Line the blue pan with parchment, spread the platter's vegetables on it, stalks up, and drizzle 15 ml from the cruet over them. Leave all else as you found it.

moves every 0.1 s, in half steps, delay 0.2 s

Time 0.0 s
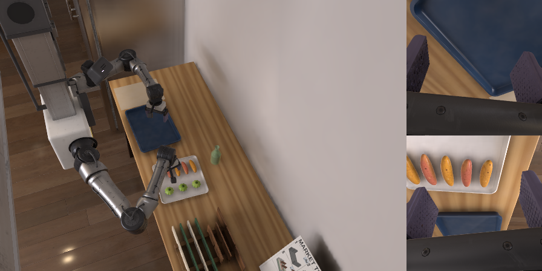C553 R473887482502600508414506449094e443860404 L453886568504599487408509538094e409849643

hold
E510506
E534520
E568540
E600559
E622572
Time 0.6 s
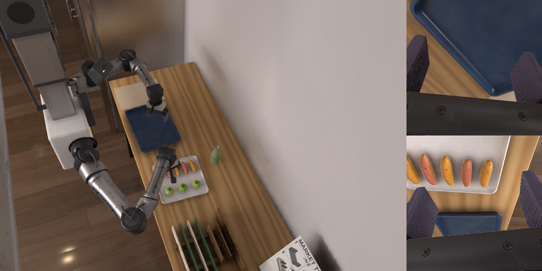C553 R473887482502600508414506449094e443860404 L453886568504599487408509538094e409849643

E627575
E615568
E587552
hold
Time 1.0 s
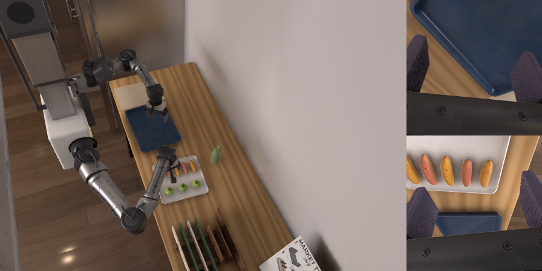C553 R473887482502600508414506449094e443860404 L453886568504599487408509538094e409849643

hold
hold
hold
hold
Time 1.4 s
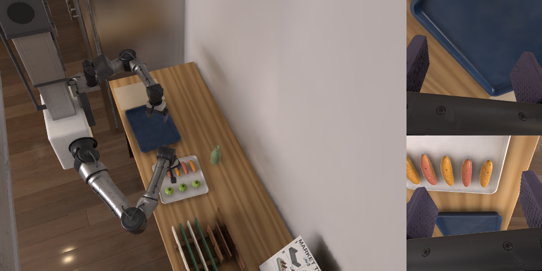C553 R473887482502600508414506449094e443860404 L453886568504599487408509538094e409849643

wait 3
R500494500e500494500 L500494500e500494500
R500484500e500484500 L500484500e500484500
R500474500e500474500 L500474500e500474500
R500466500e500466500 L500466500e500466500
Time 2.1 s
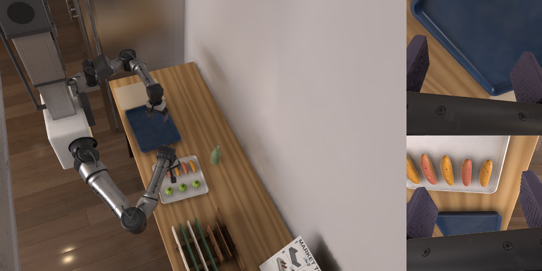C553 R473886482502600508414506449094e443859404 L453885568504599487408509538094e409849643

R500458500e500460500 L500458500e500460500
R500448500e502456501 L500448500e500452500
R500454500e502460501 L500454500e500456500
R500464500e502466501 L500464500e502464501
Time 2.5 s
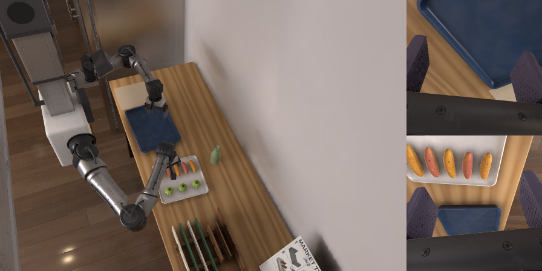C553 R473876482502600508414506449094e443850405 L453875568504599487408509538094e409839643

R500464500e500464500 L500466500e500466500
R500464500e500464500 L500464500e500464500
R500466500e500466500 L500464500e500466500
R500468500e500468500 L500468500e500468500
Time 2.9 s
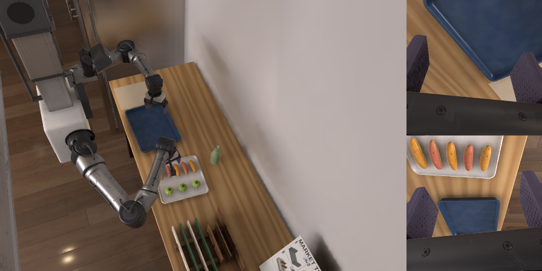C553 R473869482502600508414506449094e443844405 L453867568504599487408509538094e409833643

R500470500e500468500 L500470500e500470500
R500470500e500470500 L500472500e500472500
R500470500e500472500 L500470500e503472499
R500464500e500464500 L500464500e500464500
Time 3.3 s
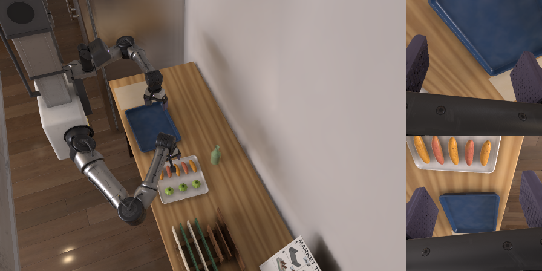C553 R473862482502600508414506449094e443837405 L453860568504599487408509538094e409826643

R500464500e500462500 L500464500e500462500
R500464500e500466500 L500464500e500464500
R500464500e500464500 L500464500e500464500
R500464500e500460500 L500464500e500462500
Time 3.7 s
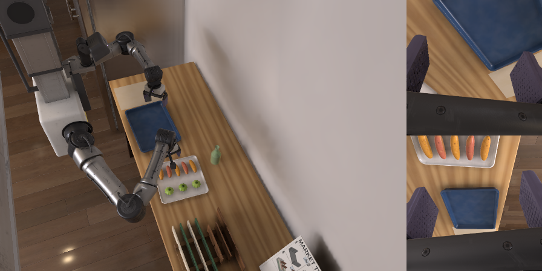C553 R473855482502600508414506449094e443829405 L453853568504599487408509538094e409819643

R500464500e500464500 L500464500e500464500
R500464500e500466500 L500464500e500466500
R500462500e500464500 L500462500e500462500
R500464500e500462500 L500464500e500464500
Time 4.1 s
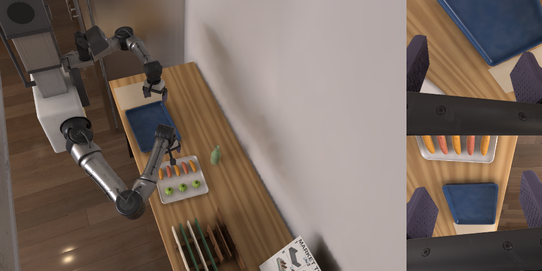C553 R473847482502600508414506449094e443822405 L453845568504599487408509538094e409811643

R500468500e500466500 L500466500e500466500
R500470500e500468500 L500470500e500470500
R500468500e500468500 L500470500e500468500
R500468500e500468500 L500468500e500468500
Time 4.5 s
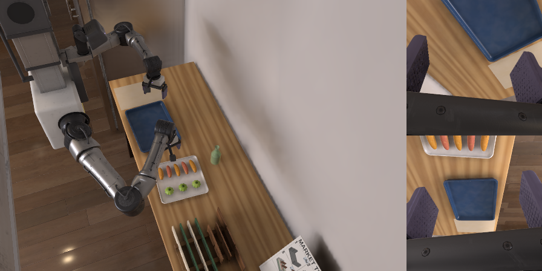C553 R473839482502600508414506449094e443814405 L453837568504599487408509538094e409803643

R500470500e500470500 L500470500e501468503
R500466500e500464500 L500466500e502466501
R500466500e498460499 L500466500e500464500
R500472500e498464499 L500472500e500466500
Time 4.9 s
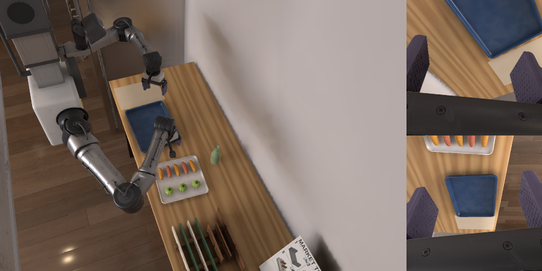C553 R473832482502600508414506449094e443807405 L453831568504599487408509538094e409796643

R500484500e498476499 L500484500e498478499
R500492500 L500492500
hold
R500498500
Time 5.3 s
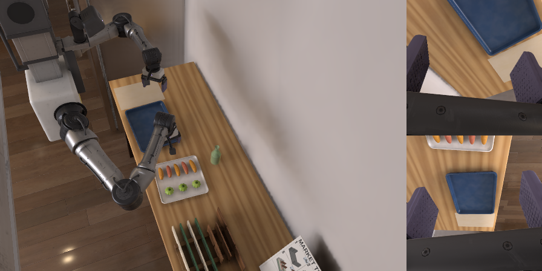C553 R473828482502600508414506449094e443800404 L453826568504599487408508538094e409790643

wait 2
L500500500
hold
L500502496498502499500
L500504489494504498500
L500506485493506497500e503526499
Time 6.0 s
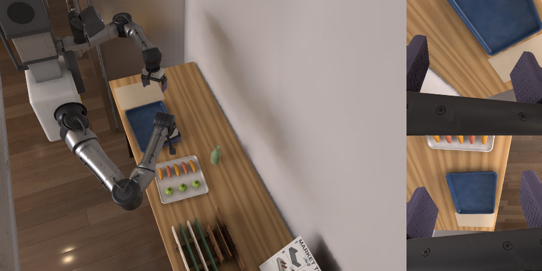C553 R473827482502600508414506449094e443800404 L453826568504599487408509538094e409789643

Re501504503 L499508480490506498500e503536497
L499510476488508497500e501540496
L500510474485508494500e499540497
L500512472483508495500e500546496
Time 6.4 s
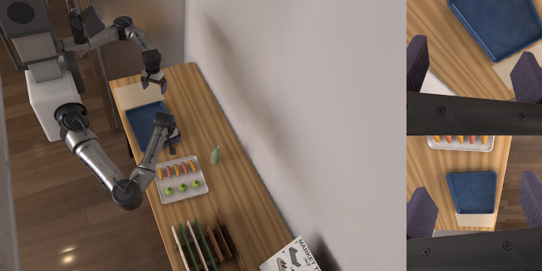C553 R473827482502600508414506449094e443800405 L453827564505598480410513541094e409794643

L501512470483510495500e502554490
L501510466480510492500e497562490
L501508466478508491500e494566489
L502510468476508490500e490572487
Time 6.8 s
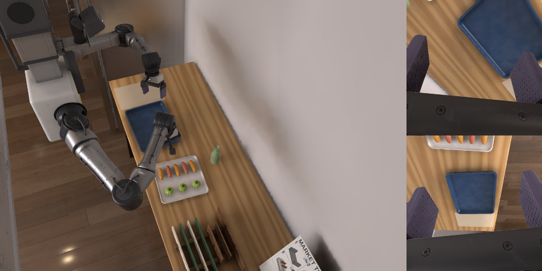C553 R473827482502600508414506449094e443800405 L453829558507594468414522545094e409804642

L502508468474506490500e486576486
L503506471472504489500e483578484
L505506476471504486500e477580482
L506506481471502486500e471584480
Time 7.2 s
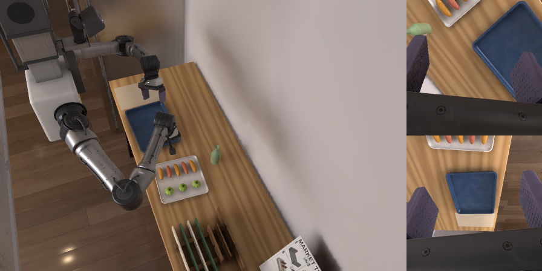C553 R473827482502600508414506449094e443800405 L454831551512586450418537544094e407819639

L508506486471498486500e465586475
L509508493471494486500e459588473
L510508502470490484500e452588470
L513512512472488484500e444588467
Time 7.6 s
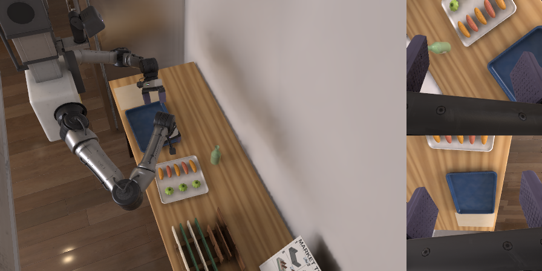C553 R473827482502600508414506449094e443800405 L456833547522569431423556532094e399842633

L513516520474484485500e439584465
L514522529476480486500e433582462
L510528539478476485500e428578460
L508536551482474486500e420572459
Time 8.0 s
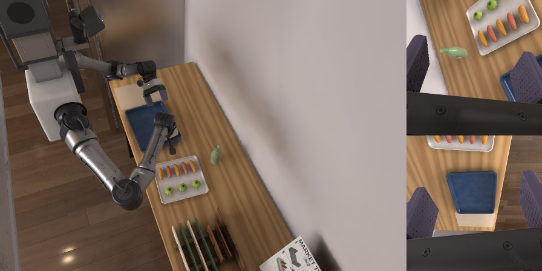C553 R473827482502600508414506449094e443800405 L458835551535553423428568514094e390856627

L504544560485472490500e415566455
L499550566487468490500e409560453
L491560572492466493500e405554451
L481568579495464496500e403546452
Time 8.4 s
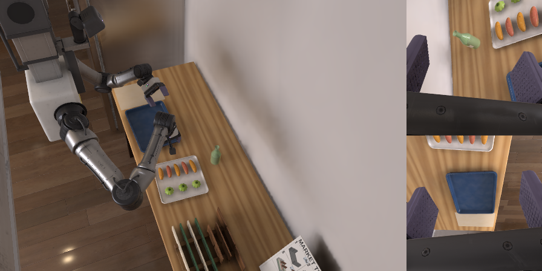C553 R473827482502600508414506449094e443800405 L459843563554539426434574490094e373871618

L475574585499464497500e401538451
L463578586504464500500e400530449
L452582588507464503500e400522449
L441586588510464506500e399514451
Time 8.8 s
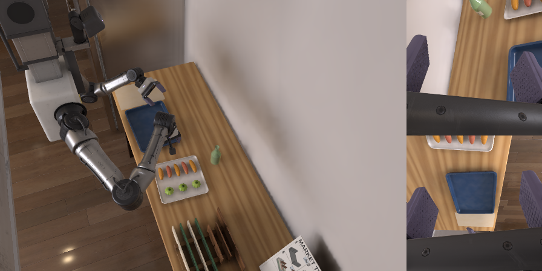C553 R473827482502600508414506449094e443800405 L455858580573535442442576472094e352882608

L433586587511466509500e403508452
L423584585515468510500e405500451
L413580582518470514500e409494453
L407574575520472515500e412488456
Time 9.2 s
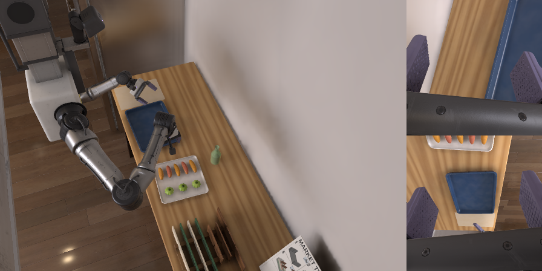C553 R473827482502600508414506449094e443800405 L441877599584542465446576463094e330885598

L403570571519474516500e418484458
L400562566519476516500e423480460
L398554560521480517500e429478463
L400546555520482519500e434476465
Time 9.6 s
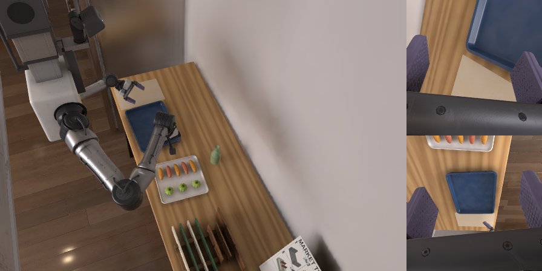C553 R473827482502600508414506449094e443800405 L420893616583555489445575463094e311882588

L403540547519484518500e442474468
L410532541517486517500e447472472
L414526537517490517500e454474475
L422520533516492515500
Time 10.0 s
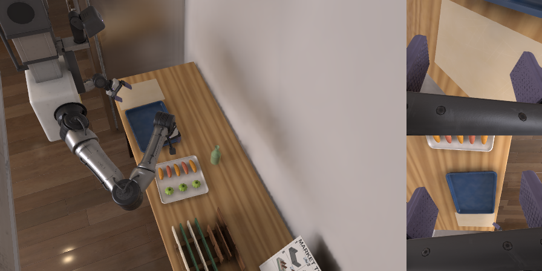C553 R473827482502600508414506449094e443800405 L399902627575566508440573467094e296877581

L432516529514492514500
L442512522512494513500
L452508517509496510500
L462504513506496507500
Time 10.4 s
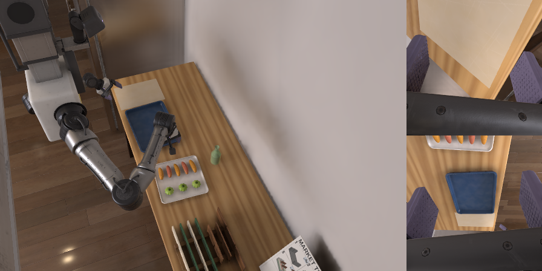C553 R473827482502600508414506449094e443800405 L382906634566572520434569470094e287872577

L475502509504496506500
L487502506503498503500
hold
hold
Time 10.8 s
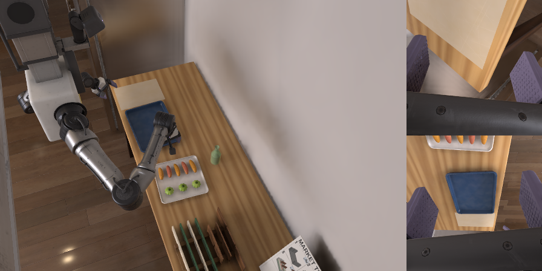C553 R473827482502600508414506449094e443800405 L375907636562574525431567472094e282868575

hold
L510528502
L519558506
L527578509
L526584510
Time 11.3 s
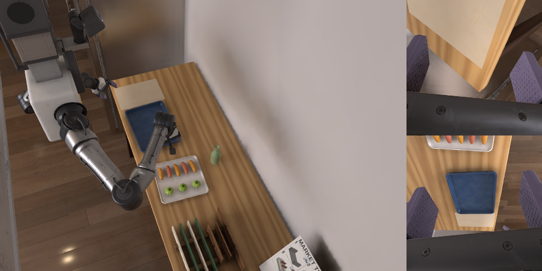C553 R473827482502600508414506449094e443800405 L375910637562574525431567472094e283869575

L520574508
L515552506
L507526503
L502508501
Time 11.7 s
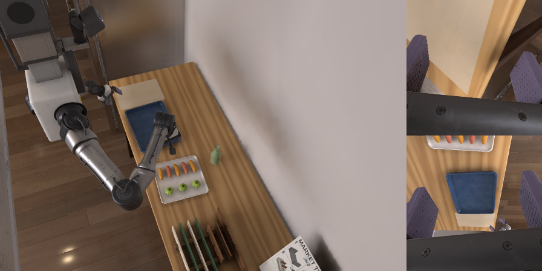C553 R473827482502600508414506449094e443800405 L381927639562574525431567472094e290874577

hold
L500500500
L502502501
L507516505
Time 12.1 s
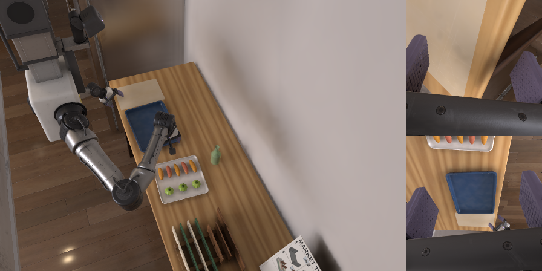C553 R473827482502600508414506449094e443800405 L382930639562574525431567472094e292875578

L510532506
L512534507
L507526505
L490514498
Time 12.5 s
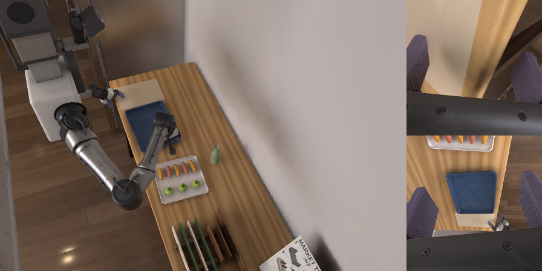C553 R473827482502600508414506449094e443800405 L384935640562574525431567472094e294876579

L474506490
L459506484
L456504480
L455504482
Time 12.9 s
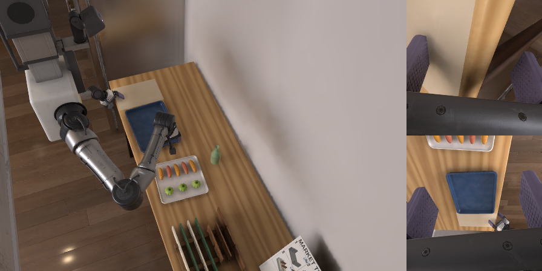C553 R473827482502600508414506449094e443800405 L381937639563574526432568472094e293875580

L464504483500500500500
L480500490504500489500
L497494497509502478500
L505488504512500470500
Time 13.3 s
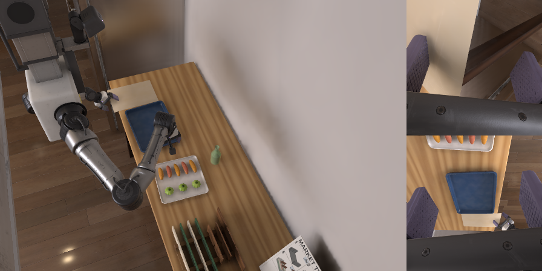C553 R473827482502600508414506449094e443800405 L373937636564572526433569473094e286871577

L506486507513500467460
L506488502513500467460
L503486503513500467460
L503486503514500465500
